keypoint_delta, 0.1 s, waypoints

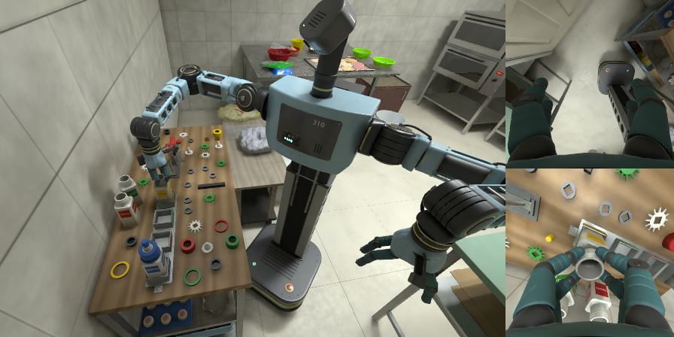R -324 629 631, -1 100 -1, 58 0 -82, 13, tips 19 -14 130, 19 15 130, -19 18 130, -19 -18 130. L 330 488 226, 0 100 0, -83 0 56, 112, tips 19 66 131, 19 -66 131, -19 -66 131, -19 66 131. Base. Camera 1628, 3 66 75, 100 -5 0

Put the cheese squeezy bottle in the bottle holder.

R499501500497500506505500496t500495500i500504500m500504500r500496500 L500500500 B500500500
